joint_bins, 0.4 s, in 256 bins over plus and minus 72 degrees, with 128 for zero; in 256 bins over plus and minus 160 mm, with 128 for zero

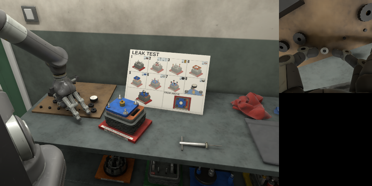R joints -33 40 -47 112 27 53 83, 559 -37 22, 0 0 -100, -70 -72 0, 33, tips 0 -30 158, 30 125 157, 0 27 160, -30 124 157. Torso joints 709. Base. Camera -328 -270 622, 85 -14 -52, -16 -99 0

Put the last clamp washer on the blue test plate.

128 128 128 128 128 128 128 31 128 131 128 128 128 128 128 123 128 128 128 128 128 128 128 128
